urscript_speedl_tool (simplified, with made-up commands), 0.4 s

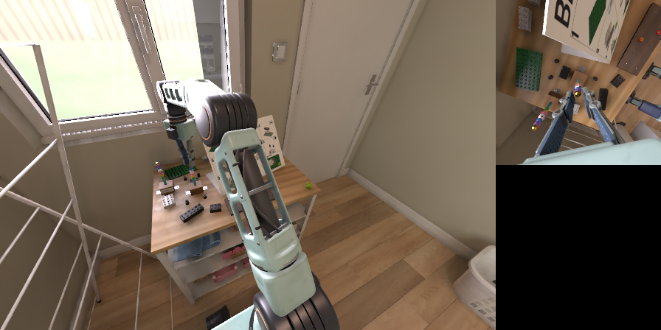R -253 414 574, 0 100 0, 89 0 -45, 21. Base. Camera 596, 0 60 80, 100 0 0

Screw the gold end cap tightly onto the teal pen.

speedl(in_tool([0.001, 0.001, -0.005, 0.00, 0.01, -2.02]), a=5)
rq_move(215)
set_base([0.000, 0.000, 0.000])
